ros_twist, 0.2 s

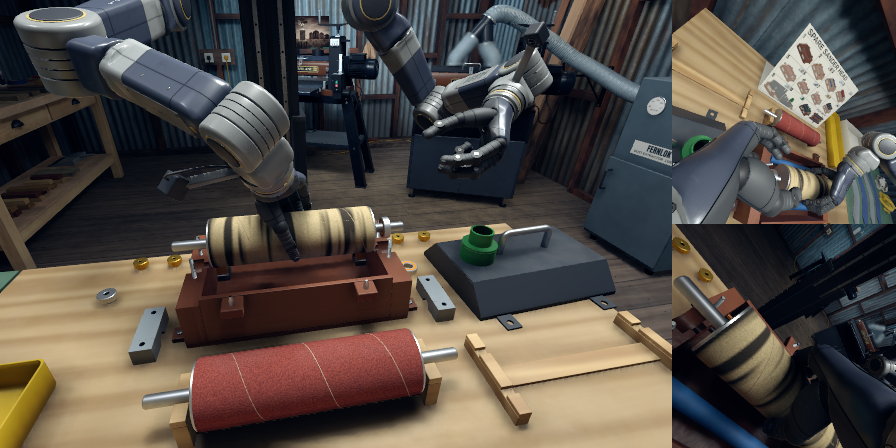R 452 1 108, -1 29 -96, -100 -5 0, 65, tips 16 8 124, 21 87 125, 4 88 125, -12 88 122, -27 84 109. L 451 233 242, 0 -98 -21, -87 -10 48, 46, tips 15 -16 124, 24 -77 126, 6 -77 126, -10 -40 66, -22 -39 59. Base. Camera 931 -14 397, -86 16 -48, 18 98 0

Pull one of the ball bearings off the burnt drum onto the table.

right_twist: {linear: {x: -0.001, y: 0.003, z: -0.070}, angular: {x: 0.05, y: -0.03, z: 0.00}}
right_gripper: {position: 0.050}
right_thumb: {thumb_x: 0.000, thumb_y: 0.000, thumb_z: 0.000}
right_index: {index_x: 0.000, index_y: 0.000, index_z: 0.000}
right_middle: {middle_x: 0.000, middle_y: 0.000, middle_z: 0.000}
right_ring: {ring_x: 0.000, ring_y: 0.000, ring_z: 0.000}
right_little: {little_x: 0.000, little_y: 0.000, little_z: 0.000}
left_twist: {linear: {x: 0.000, y: 0.000, z: 0.000}, angular: {x: 0.00, y: 0.00, z: 0.00}}
left_gripper: {position: 0.046}
left_thumb: {thumb_x: 0.000, thumb_y: 0.000, thumb_z: 0.000}
left_index: {index_x: 0.000, index_y: 0.000, index_z: 0.000}
left_middle: {middle_x: 0.000, middle_y: 0.000, middle_z: 0.000}
left_ring: {ring_x: 0.000, ring_y: 0.000, ring_z: 0.000}
left_little: {little_x: 0.000, little_y: 0.000, little_z: 0.000}
cmd_vel: {linear: {x: 0.000, y: 0.000}, angular: {z: 0.00}}
